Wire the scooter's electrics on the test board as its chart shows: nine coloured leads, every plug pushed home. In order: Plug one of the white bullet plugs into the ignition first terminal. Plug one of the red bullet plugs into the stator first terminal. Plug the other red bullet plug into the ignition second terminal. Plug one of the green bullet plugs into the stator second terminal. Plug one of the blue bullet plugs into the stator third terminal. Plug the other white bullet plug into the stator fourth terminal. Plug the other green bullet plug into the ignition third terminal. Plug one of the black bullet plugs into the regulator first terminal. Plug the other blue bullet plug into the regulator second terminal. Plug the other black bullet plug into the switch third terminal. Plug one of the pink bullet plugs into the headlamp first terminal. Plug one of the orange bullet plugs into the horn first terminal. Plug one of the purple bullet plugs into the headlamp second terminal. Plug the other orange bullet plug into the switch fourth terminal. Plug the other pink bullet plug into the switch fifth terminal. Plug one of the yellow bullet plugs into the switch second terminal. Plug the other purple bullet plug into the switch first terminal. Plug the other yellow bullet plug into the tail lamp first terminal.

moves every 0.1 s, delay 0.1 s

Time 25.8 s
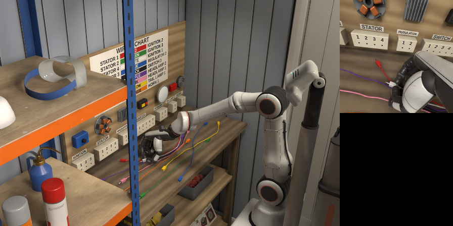C527 R478755632467591473438500578000t525551654i527579656m509561600r486557589l470557580e599651574

Rm500500496r500501496l500501497
Rm500500497r500500497
Rt500506498i500495497m499500500r499500500l501500500
Rt500500499i499503499m500500503r500498504l500499502
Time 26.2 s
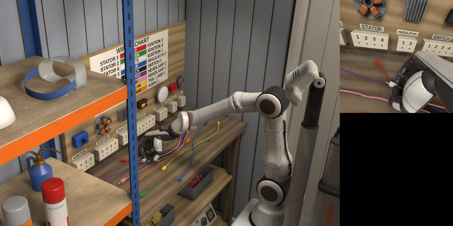C527 R478755632467591473438500578000t525551654i527579656m509561595r486558584l470558577e599651574

Rt500496501i499508500m500500509r500500509l501497505
Rt500495501i499508501l501497505
Rt500494501i499507501m500501507l501498504
Rt500497500i499506501r499500502l500500502
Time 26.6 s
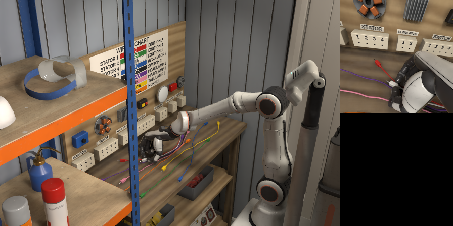C527 R478755632467591473438500578004t525548654i526585655m509561602r487557592l470555581e599651574

Rt500499500i499505501l500501502
Rt500501500
R500499499
R499499499i499502502l500500501
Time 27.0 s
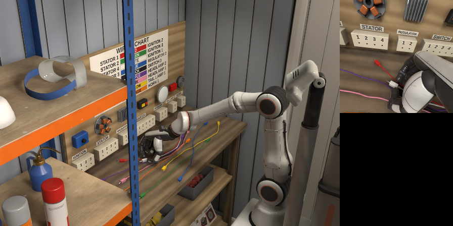C527 R478755632467591473438500578009t525545654i525589656m509562605r486557594l470555584e599651574

R499500499
hold
Ri500500501
Rt500504500i501496500
Ri501495500
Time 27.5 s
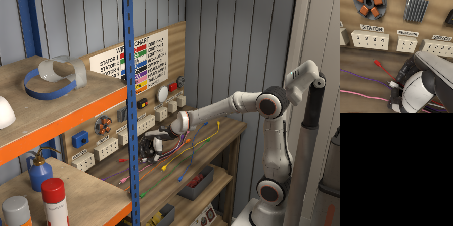C527 R477754632467591474438500578008t525546654i525589657m509562605r486557594l469555585e599651574

hold
Rt500502500i500495500
Rt500502500i500495500
Ri500495500
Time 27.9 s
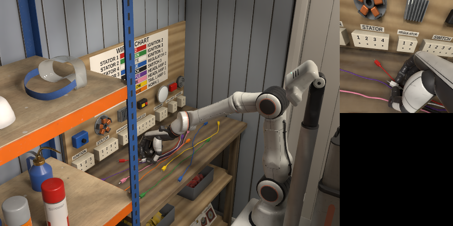C527 R477755632467591473438500578002t525550654i526584656m509562605r486557594l469555585e599651574

Rt500503500i501495500
Rt500502499i501497499r500501499l501500499
Rt500506497i501493496m500500496r500500496l501501497
Rt501510496i502490495l501501496
